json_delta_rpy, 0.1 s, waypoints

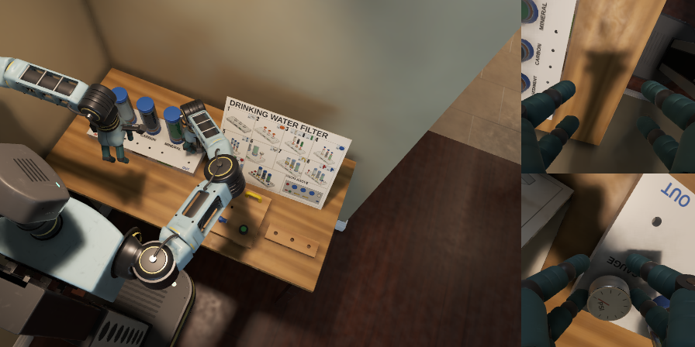R 552 -90 60, 1 0 -100, -53 85 -1, 30, tips 19 -23 131, 19 23 131, -19 27 132, -19 -26 132. L 341 32 311, 0 -1 -100, -94 -33 0, 56, tips 19 36 130, 19 -36 131, -19 -36 131, -19 36 131. Base. Camera -35 -456 1322, 41 9 -91, 36 -93 8

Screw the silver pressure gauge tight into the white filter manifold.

{"right": {"position": {"x": 0.7, "y": -0.6, "z": -0.6}, "rotation": {"roll": 0.0, "pitch": 0.1, "yaw": -0.1}, "thumb": {"thumb_x": 0.0, "thumb_y": -0.2, "thumb_z": 0.3}, "index": {"index_x": 0.0, "index_y": 1.1, "index_z": 0.2}, "middle": {"middle_x": 0.0, "middle_y": -10.0, "middle_z": -2.0}, "ring": {"ring_x": 0.0, "ring_y": 7.0, "ring_z": -1.0}}, "left": {"position": {"x": 0.2, "y": -0.3, "z": 0.0}, "rotation": {"roll": 0.4, "pitch": 0.3, "yaw": -0.6}, "thumb": {"thumb_x": -0.4, "thumb_y": 0.6, "thumb_z": -0.1}, "index": {"index_x": 0.0, "index_y": -0.7, "index_z": 0.0}, "middle": {"middle_x": 0.0, "middle_y": -0.2, "middle_z": 0.0}, "ring": {"ring_x": 0.0, "ring_y": -0.2, "ring_z": 0.0}}, "base": {"forward": 0.3, "left": -0.3, "turn_left": 0.0}}
